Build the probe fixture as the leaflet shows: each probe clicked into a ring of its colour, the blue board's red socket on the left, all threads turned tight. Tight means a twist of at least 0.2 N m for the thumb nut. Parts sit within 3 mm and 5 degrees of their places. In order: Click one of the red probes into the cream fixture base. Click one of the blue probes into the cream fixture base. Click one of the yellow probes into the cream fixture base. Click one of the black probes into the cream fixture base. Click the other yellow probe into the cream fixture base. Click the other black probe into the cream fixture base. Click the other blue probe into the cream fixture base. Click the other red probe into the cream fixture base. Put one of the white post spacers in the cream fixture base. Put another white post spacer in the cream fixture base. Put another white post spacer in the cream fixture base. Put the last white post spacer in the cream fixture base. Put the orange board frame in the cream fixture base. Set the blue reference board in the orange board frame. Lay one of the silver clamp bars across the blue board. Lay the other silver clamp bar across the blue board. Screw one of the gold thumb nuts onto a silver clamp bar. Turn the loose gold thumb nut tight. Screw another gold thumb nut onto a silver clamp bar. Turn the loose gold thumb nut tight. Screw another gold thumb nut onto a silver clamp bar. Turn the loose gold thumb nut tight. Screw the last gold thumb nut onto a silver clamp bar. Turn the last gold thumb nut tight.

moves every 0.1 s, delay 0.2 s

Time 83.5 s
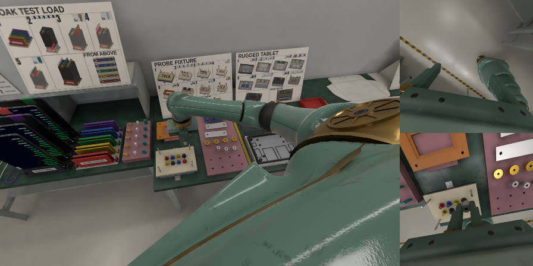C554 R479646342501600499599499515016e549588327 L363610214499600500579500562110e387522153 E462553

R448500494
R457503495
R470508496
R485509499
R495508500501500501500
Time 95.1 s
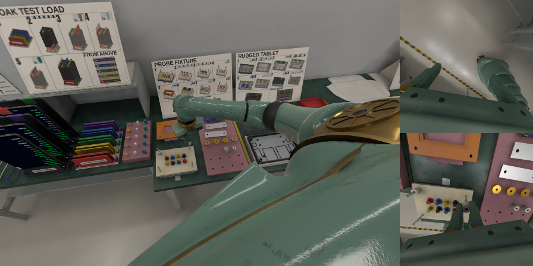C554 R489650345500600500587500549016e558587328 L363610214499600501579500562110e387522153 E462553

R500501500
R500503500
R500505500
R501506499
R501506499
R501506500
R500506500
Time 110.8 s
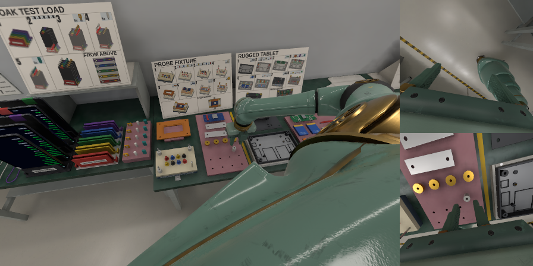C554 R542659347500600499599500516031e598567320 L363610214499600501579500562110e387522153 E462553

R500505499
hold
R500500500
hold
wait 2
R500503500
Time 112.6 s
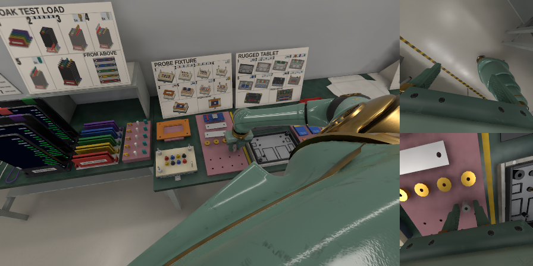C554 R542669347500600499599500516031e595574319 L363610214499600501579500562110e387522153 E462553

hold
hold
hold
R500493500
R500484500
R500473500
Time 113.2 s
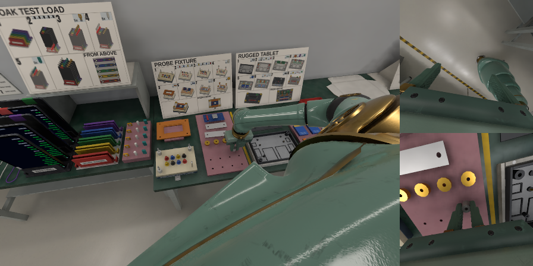C554 R542669347500600499599500515017e595573319 L363610214499600501579500562110e387522153 E462553

R497466498
R487461493
R476462488
R465471483
R457482480
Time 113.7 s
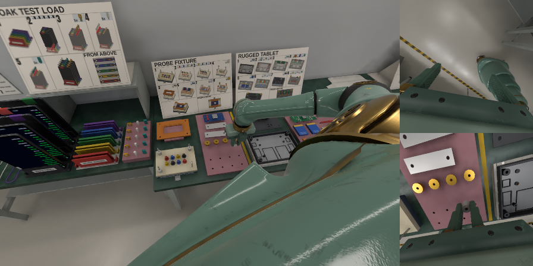C554 R539653345500600500599500515017e598564321 L363610214499600501579500562110e387522153 E462553

R453492477
R452497477
R452499477
R452499477
R453499477e459529500
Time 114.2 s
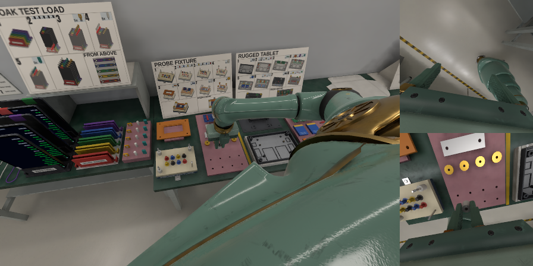C554 R516646334500600499599500516017e584578324 L363610214499600500579500562110e387522153 E462553

R455500478
R464504482
R475507487
R487509493
R496508498
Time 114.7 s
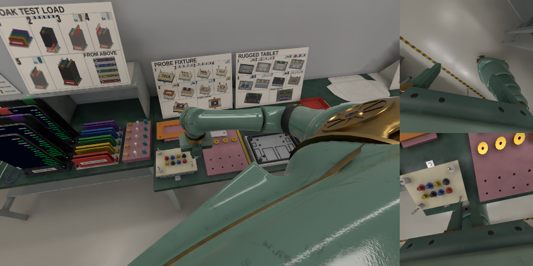C554 R495647324501600500599499516017e566590324 L363610214499600500579500562110e387522153 E462553

hold
R500501500
hold
hold
hold
R500500500
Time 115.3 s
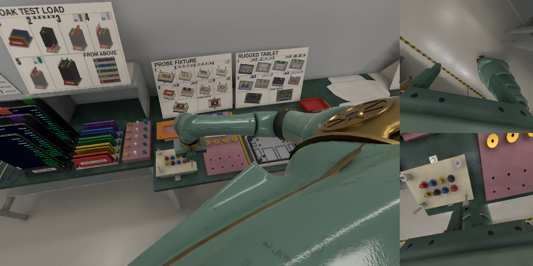C554 R492650323500600500599500516017e565591323 L363610214499600501579500562110e387522153 E462553

R500502500
R500504500
R500506499
R500506499
R501506499
R501505500
R501505500
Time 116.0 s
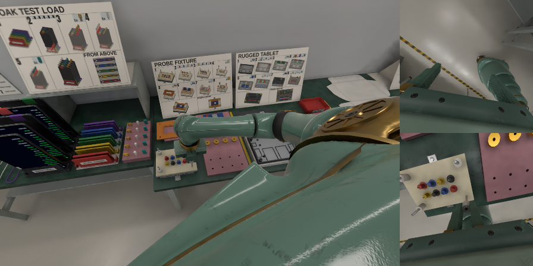C554 R492652323500600500599500516017e564592322 L363610214499600501579500562110e387522153 E462553

R500505500
R500506500
R500506500
R500506500
R500505500
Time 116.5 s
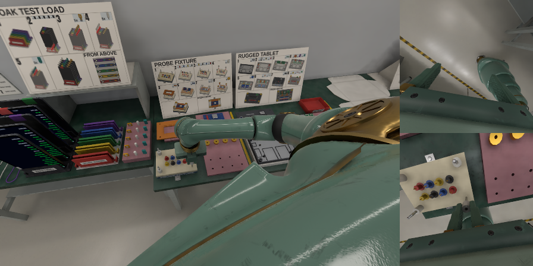C554 R492655323500600500599500516017e564593321 L363610214499600501579500562110e387522153 E462553

R500505500
R500505500
R500506500
R501506499
R501506499
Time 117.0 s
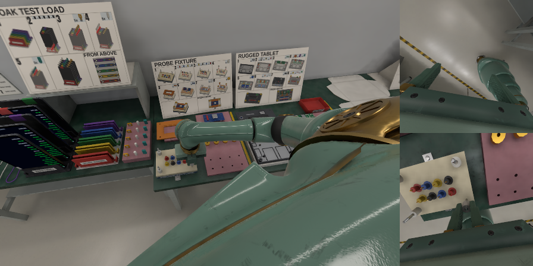C554 R492658323500600500599500516017e564594320 L363610214499600501579500562110e387522153 E462553

R500505500
R500505500
R500506500
R500506500
R500505500
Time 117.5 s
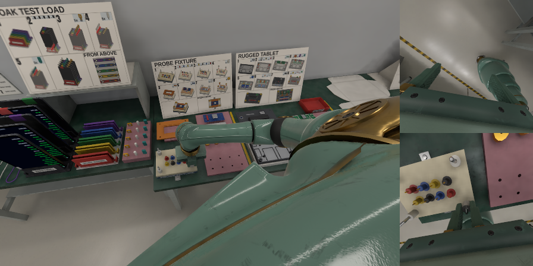C554 R492662323500600500599500516017e563595319 L363610214499600501579500562110e387522153 E462553

R500505500
R501506500
hold
R500500500
hold
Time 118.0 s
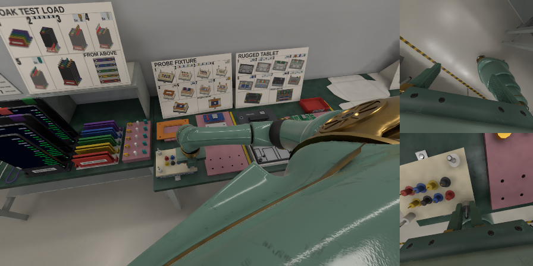C554 R492664323500600500599500516017e563596318 L363610214499600501579500562110e387522153 E462553

hold
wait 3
R500500499500500500510
R500499499500500500508
R500492499
R500484500500499500500
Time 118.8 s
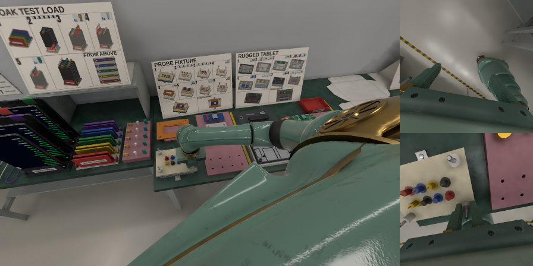C554 R492664323500600500599500516025e563596318 L363610214499600501579500562110e387522153 E462553

R500473501500492500500
R499466505500483500500
R491470518500474500500
R482479534500468500507
R475489544500465500500
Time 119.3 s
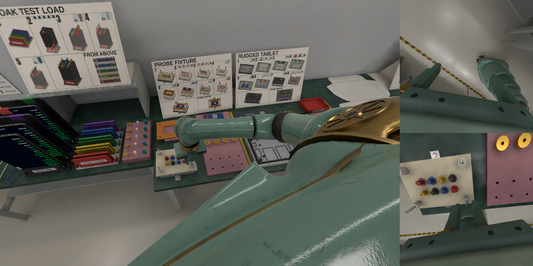C554 R491651326500600500593500537025e563591324 L363610214499600501579500562110e387522154 E462553

R474496548500465500505
R473499549500465500500
R473499549500465500505
R474499549501465500500
R475501547501465501504
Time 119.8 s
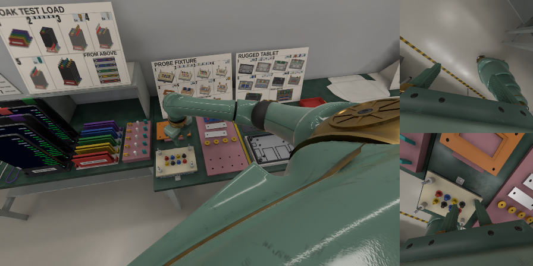C554 R477649350500600499553501584042e546586329 L363610214499600501579500562110e387522153 E462553

R477512542501465501500
R481524534501466501500
R489531520502470501500
R496530508502477501500
R500522502502487500500
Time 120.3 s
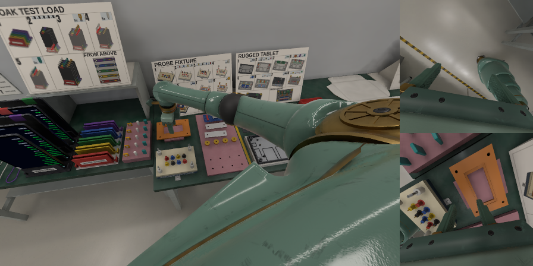C554 R467657369500600498496502600046e522581328 L363610214499600500579500562110e387522153 E462553

R501512501
R501505501
hold
R500501500
hold
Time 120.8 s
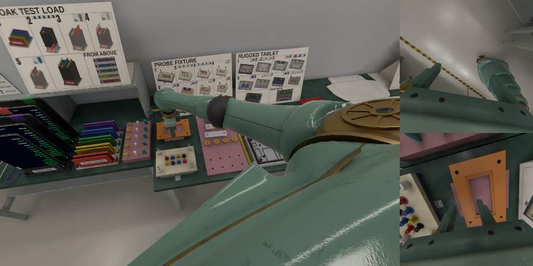C554 R467663370500600500484500599046e517581326 L363610214499600501579500562110e387522153 E462553

hold
R500503499
R500507499
R500511499
R500513499
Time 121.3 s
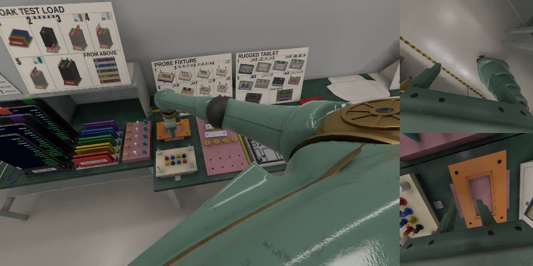C554 R467665370500600500485500599046e515581325 L363610214499600501579500562110e387522153 E462553

R500511499e476492490
R501507498e479491491
R501503499e488494495
Re496497498
hold
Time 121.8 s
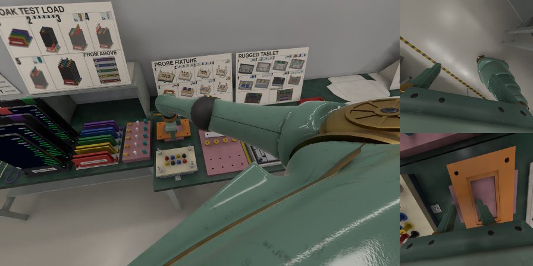C554 R467670369500600500485500599046e505577321 L363610214499600501579500562110e387522153 E462553

hold
hold
R500500500500500500506e495496498
Re495496498
R500499500e497497499
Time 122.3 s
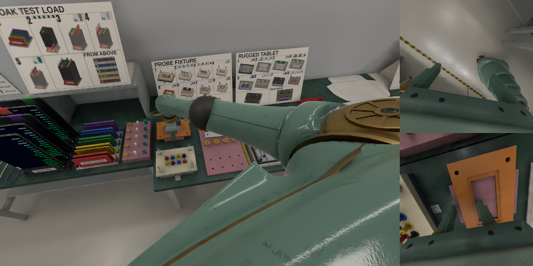C554 R467670369500600500485500599048e504576321 L363609214499600501579500562110e387522153 E462553

Re500499499
R499497501500500501500e511507503
R499492501e532519509
R501483501500500500497e544523512
R503473501e540517512
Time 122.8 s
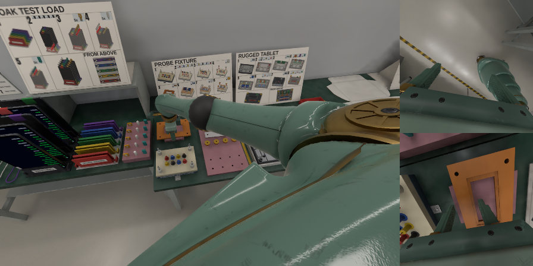C554 R466668370499600500485500599052e509579322 L363610214499600501579500562110e387522153 E462553

R502477501500499500497e523507508
R500492502e504499502
R500505501500500500500e493497498
R500507501e492497498
R500505500
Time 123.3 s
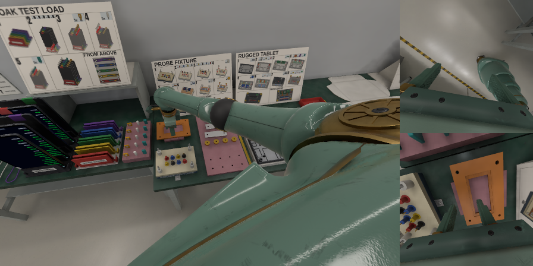C554 R467662370500600500484500599046e518583325 L363609214499600501579500562110e387522153 E462553

hold
hold
hold
R501503499
R501508498
R500512498
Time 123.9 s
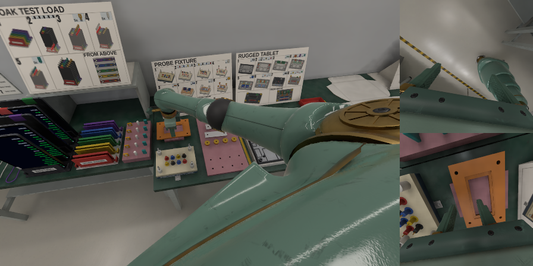C554 R467663370500600500484499599046e517582324 L363610214499600501579500562110e387522153 E462553

R499513499
R500511499
R501507499e477487494
R501503500e483489496
R500500500500500500460e493496498
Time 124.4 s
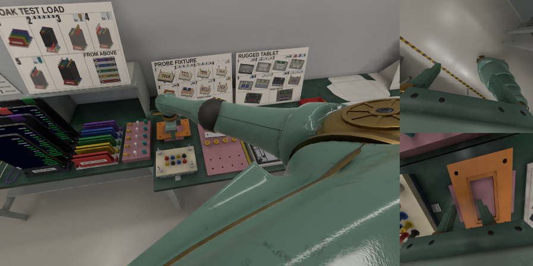C554 R467669370500600500484500599046e508579321 L363610214499600501579500562110e387522153 E462553

R501500500500500500460e504503501
R501500500500500500463e508506502
hold
hold
hold
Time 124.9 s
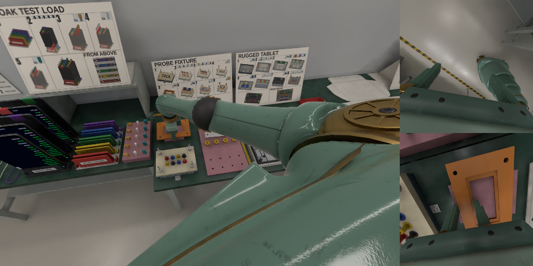C554 R467670370500600500484500599033e508579322 L363610214499600501579500562110e387522153 E462553

hold
hold
R500492500
R500483500
R502472499
R501465497e532505511
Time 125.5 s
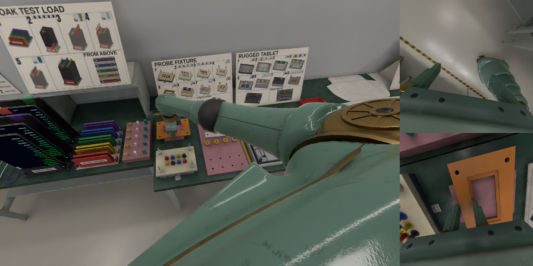C554 R467667370500600501484499599000e515582323 L363610214499600501579500562110e387522153 E462553

R501475497
hold
hold
R500499500500500500500
L500501500
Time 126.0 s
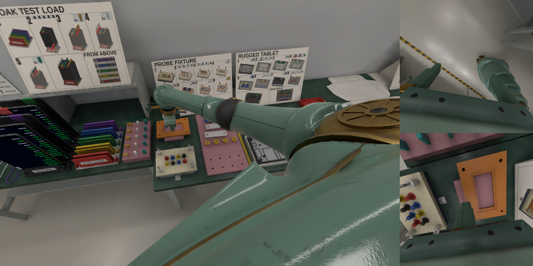C554 R467658369500600500484500599000e523584326 L363610214499600501579500562110e387522153 E462553

Re505506503 L501506500e499499504
R500499500e507512505 L501511500e499499507
Re509517506 L500515500e499502508
Re509518506 L500516500e499505507
Re508518507 L500518499e499507507
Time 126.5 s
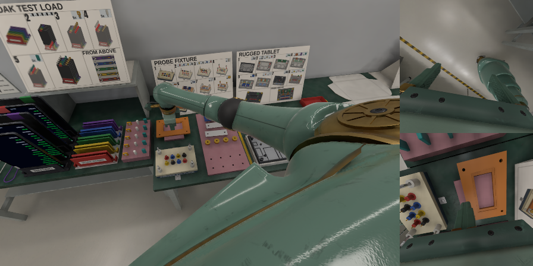C554 R468653368500600501484499599000e526584327 L364610213499600500579500562110e387519155 E462553

Re507517507 L500517499e499507507
Re506515506 L501515500e499507506
R501500500e504512505 L501512500e499505506
R500501500e502508503 L501508500e500502505
R500500500 Le500499504
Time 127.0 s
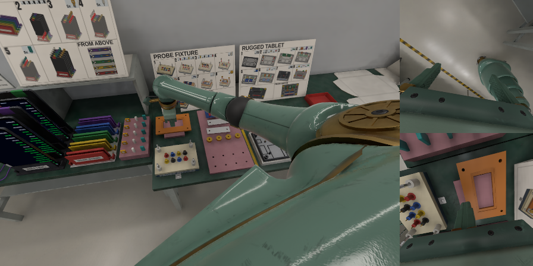C554 R470645366500600501484499599000e532584328 L365610211499600501579500562110e388513156 E462553

hold
hold
hold
hold
R499503503500500500511
R498506506500500500540
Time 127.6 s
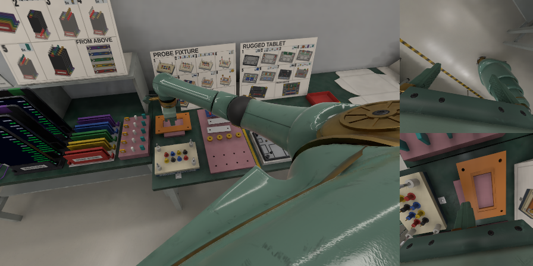C554 R470643366500600501484499599000e532584329 L366609211499600501579500562110e388512157 E462553

R497511507500501500540
R497514505500501500515
R499512503
R500507501500500500500
hold
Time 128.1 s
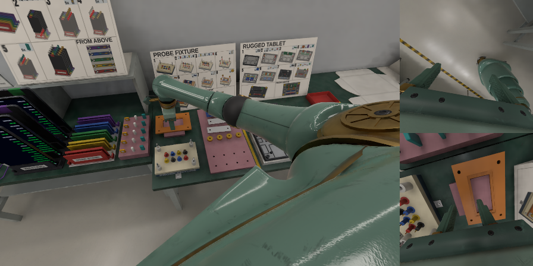C554 R469648369500600500485500599046e527583328 L366609211499600501579500562110e388512157 E462553

hold
hold
R500504500
R500508501
R500511500
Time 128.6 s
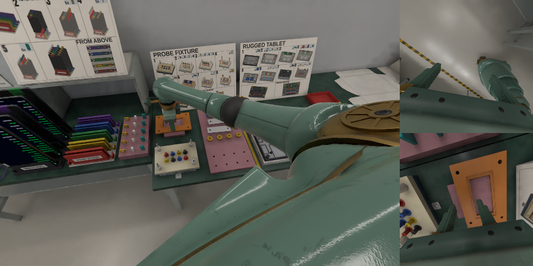C554 R469650369500600500485500599046e527583327 L366609211499600501579500562110e388512157 E462553

R500512500
R501511500
R500508500
R500504500
R500502500
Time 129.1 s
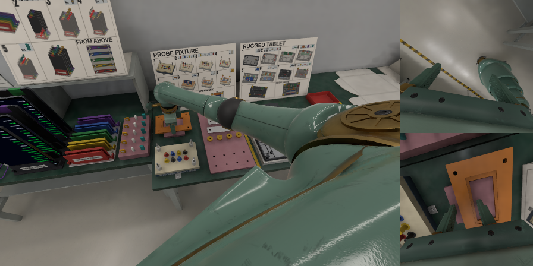C554 R468656369500600500485500599046e524583326 L366609211499600501579500562110e388512157 E462553

R500501500
hold
hold
R501499499500500500460
R501499499500500500460
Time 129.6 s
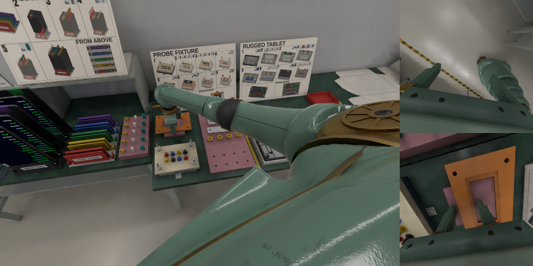C554 R468656369500600500485500599046e524583326 L366609211499600501579500562110e388512157 E462553

R500500500500500500460
R500500500500500500490
R500500500500500500490
R500500500500500500490
hold
hold
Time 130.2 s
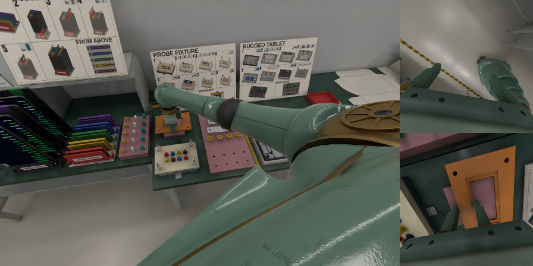C554 R468656369500600500485500599033e524584326 L366609211499600501579500562110e388512157 E462553

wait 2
R501493500
R501485500
R501474499
R501467497
R502461488
R504461478
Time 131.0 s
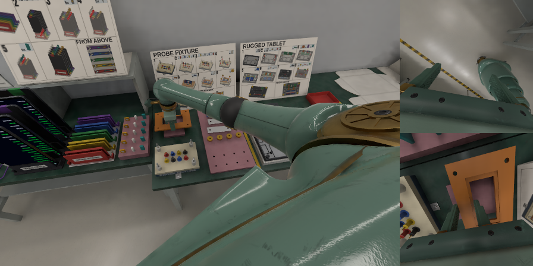C554 R469647368500600501485499599033e528583328 L366609211499600501579500562110e388512157 E462553

R507469466
R508479458
R509489452
R509495451
R509499450
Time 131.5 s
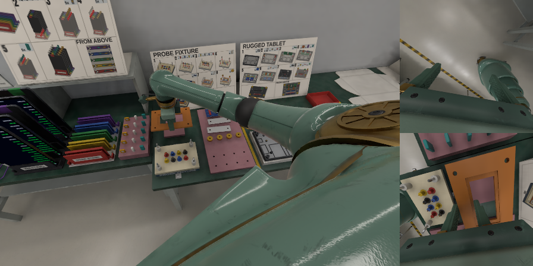C554 R472633351500600501485499599033e540586328 L366609211499600501579500562110e388512157 E462553

R509500449
R509500450
R508501453499499499500
R507504462
R505507472
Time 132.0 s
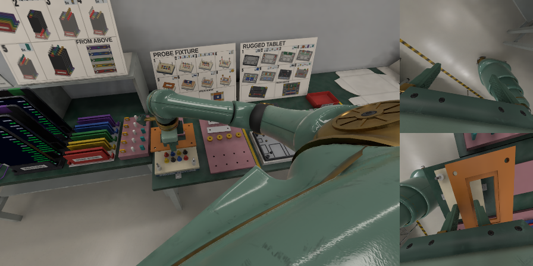C554 R476633326500600501485499599033e548589326 L366609211499600501579500562110e388512157 E462553

R503508485
R501507494
R500504499
hold
hold
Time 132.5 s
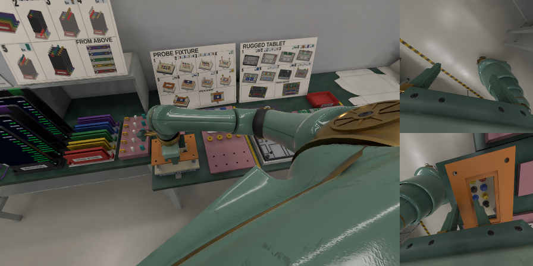C554 R478637318500600500484500599033e549591324 L366609211499600501579500562110e388512157 E462553

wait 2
R501500500
R501502500500500501500
R500504500
R500505500
R500505500
R500505500
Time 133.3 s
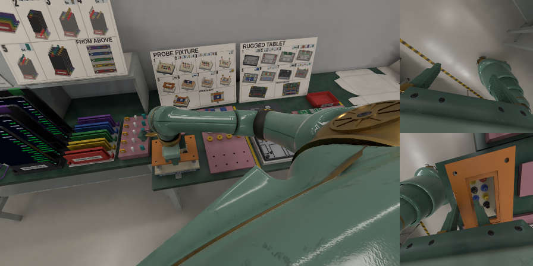C554 R478638318500600499484501599033e549592323 L366609211499600501579500562110e388512157 E462553

R500505500
R501506500
R501506499
R500505499
R500505500
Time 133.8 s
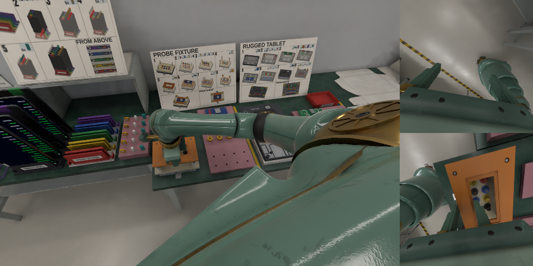C554 R478641318500600499484501599033e550594322 L366609211499600501579500562110e388512157 E462553

R500505500
R500505500
R500505499
R501505500
R501505500e500504494
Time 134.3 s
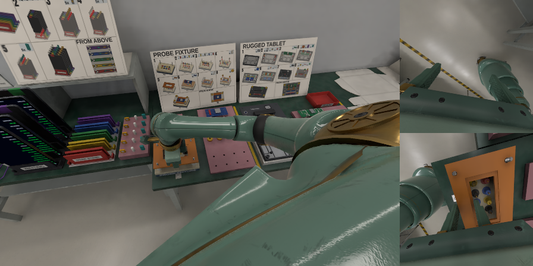C554 R477644318500600499484501599033e550595321 L366609211499600501579500562110e388512157 E462553

R500504500
hold
R500499500500500500500
hold
L500499500
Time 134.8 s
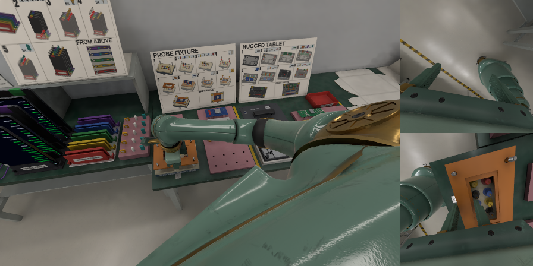C554 R477646319500600500484500599033e550596319 L365610211499600501579500562110e388512157 E462553

hold
hold
hold
R501499500500500500510
R501499500500500500507
R500493500
